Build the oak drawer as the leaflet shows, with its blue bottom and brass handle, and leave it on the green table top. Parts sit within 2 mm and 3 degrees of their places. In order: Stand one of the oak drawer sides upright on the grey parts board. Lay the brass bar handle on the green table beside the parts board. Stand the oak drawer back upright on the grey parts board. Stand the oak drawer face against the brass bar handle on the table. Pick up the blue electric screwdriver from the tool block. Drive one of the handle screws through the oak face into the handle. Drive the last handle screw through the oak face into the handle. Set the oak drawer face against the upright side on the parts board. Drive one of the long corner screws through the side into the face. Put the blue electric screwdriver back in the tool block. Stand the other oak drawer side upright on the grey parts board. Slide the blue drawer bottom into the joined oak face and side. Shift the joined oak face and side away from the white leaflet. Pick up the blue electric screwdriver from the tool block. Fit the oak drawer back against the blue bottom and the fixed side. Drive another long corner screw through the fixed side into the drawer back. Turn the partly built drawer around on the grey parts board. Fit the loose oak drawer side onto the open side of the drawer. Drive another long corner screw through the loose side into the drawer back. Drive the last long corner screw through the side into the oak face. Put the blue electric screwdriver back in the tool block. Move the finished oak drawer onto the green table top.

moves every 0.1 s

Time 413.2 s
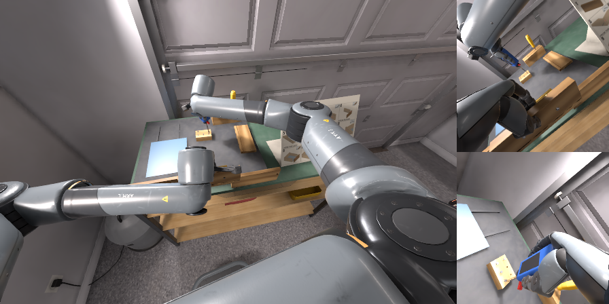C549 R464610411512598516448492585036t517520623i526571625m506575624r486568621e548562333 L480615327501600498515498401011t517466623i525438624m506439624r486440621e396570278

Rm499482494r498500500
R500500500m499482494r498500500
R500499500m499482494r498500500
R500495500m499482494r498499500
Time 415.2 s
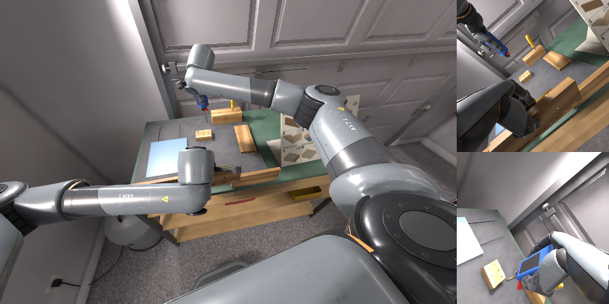C549 R465588407511598516448493585036t517520623i526571625m506575625r486568621e551553334 L480615327501600498515498401011t517466623i525438624m506439624r486440621e396570277

R507511510497500502500m499482494r498500500
R508514512497501502500m499482494r498499500
R508514513497500502500m499482494r498499500
R507513512497500502500m499482493r498500500
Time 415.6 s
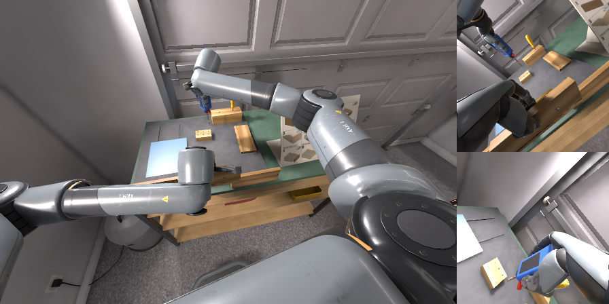C549 R468595413508599510448495585036t517520623i526571625m506575625r486568621e550556334 L480615327501600498515498401011t517466623i525438624m506439624r486440621e396570277

R505510509498500502500m499482493r498500500
R504506505499500501500m499482493r498500500
R503502503499500501500m499482494r498500500
Rm499482494r498500500
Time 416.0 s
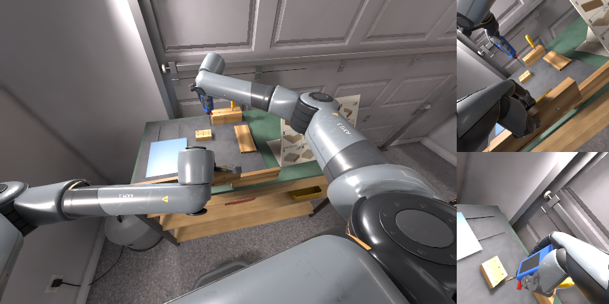C549 R470598416506599508448497585036t517520623i526571625m506575625r486568621e549557334 L480615327501600498515498401011t517466623i525438624m506439624r486440621e396570277

Rm499482494r498500500
Rm499482493r498499500
Rm499482493r498499500
Rm499482493r498500500
Rm499482494r498500500
Rm499482494r498500500
Rm499482493r498500500
Rm499482493r498500500
R499500498501500500500m499482493r498500500
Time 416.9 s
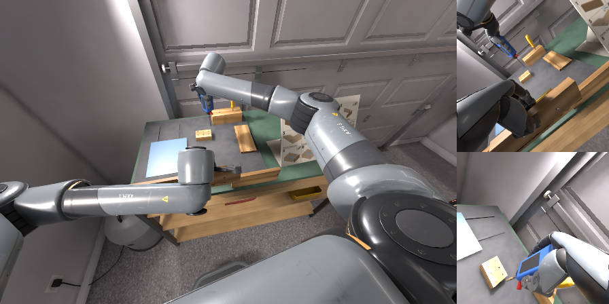C549 R470598416506600507448497586036t517520623i526571625m506575625r486568621e549557334 L480615327501600498515498401011t517466623i525438624m506439624r486440621e396570277

R496503496502500499500m499482494r498499500
R492507493503500498500m499482494r498499500
R488512490504500497500m499482493r498500500
R487515488505500496500m499482493r498500500
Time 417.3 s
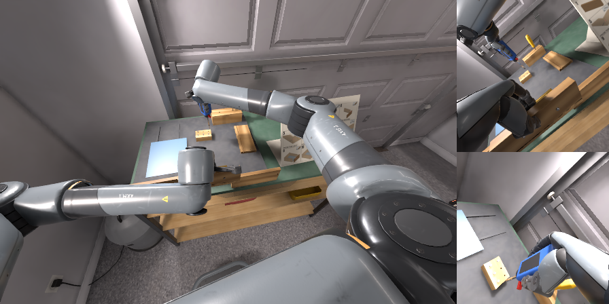C549 R466603414509599512448494585036t517520623i526571625m506575625r486568622e548559333 L480615327501600498515498401011t517466623i525438624m506439624r486440621e396570277

R489515490505500497500m499482493r498500500
R493512493503500498500m499482494r498500500
R497510496m499482494r498500500
R499507498m499482493r498500500
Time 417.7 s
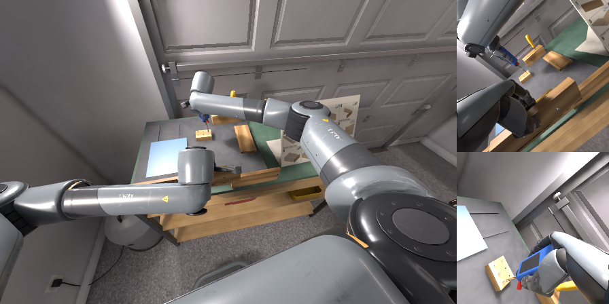C549 R464608412512598516448493585036t517520623i526571625m506575625r486568622e547562333 L480615327501600498515498401011t517466623i525438624m506439624r486440621e396570277

R500506499m499482493r498499500
R500504499m499482493r498499500
R500502499m499482494r498500500
R500502498m499482494r498500500
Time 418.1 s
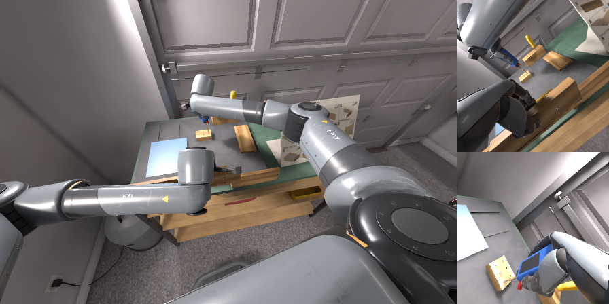C549 R463610412512598516448492585036t517520623i526571625m506575625r486568622e546563333 L480615327501600498515498401011t517466623i525438624m506439624r486440621e396570278

Rm499482494r498500500
R501502499m499482494r498499500
R502502500m499482494r498499500
R503502500m499482494r498499500
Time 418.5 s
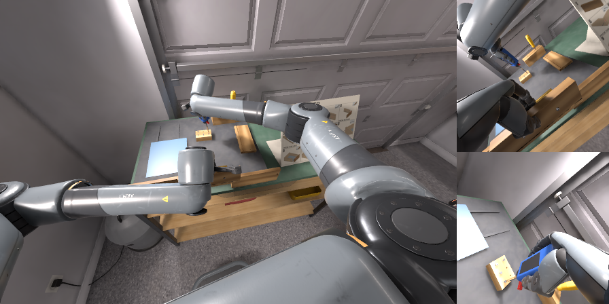C549 R463610411512598516448492585036t516520623i526571625m506575625r486568622e547563333 L480615327501600498515498401011t517466623i525438624m506439624r486440621e396570278

R502502501m499482494r498499500
R501502502m499482494r498500500
R499502502m499482494r498500500
Rm499482494r498500500
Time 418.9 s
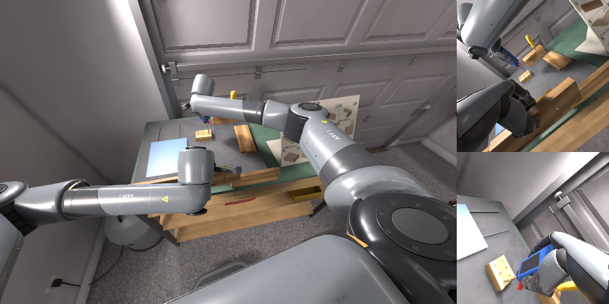C549 R464610412512598516448492585036t516520623i526571625m506575625r486568622e546563333 L480615327501600498515498401011t517466623i525438624m506439624r486440621e396570278

R498501500m499482494r498499500
R499501499m499482494r498499500
Rm499482494r498499500
R501502499m499482494r498499500
